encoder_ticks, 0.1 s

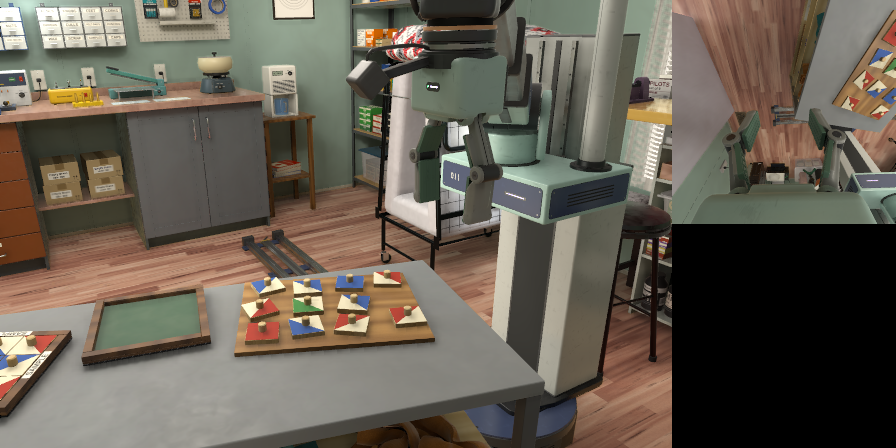R joints -41 106 221 221 0 -106 42, 706 567 317, 0 0 -100, -1 -100 0, 65. Torso joints 582. Base. Camera 1031 948 475, -44 -83 -34, -88 47 -3
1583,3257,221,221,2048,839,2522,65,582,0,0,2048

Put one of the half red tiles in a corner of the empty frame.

1594,3242,200,200,2048,854,2539,37,582,0,0,2048
